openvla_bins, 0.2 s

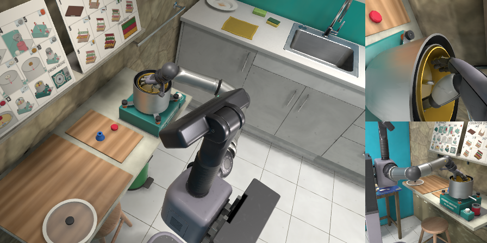R -131 -141 1236, 6 47 88, -90 -36 26, 81, tips 6 -5 104, 18 105 95, 4 104 96, -11 106 92. Base. Camera 1020, 16 -66 -74

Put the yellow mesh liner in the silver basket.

125 127 129 128 128 128 253 128 136 132 128 122 131 128 120 132 129 122 131 128 128 128
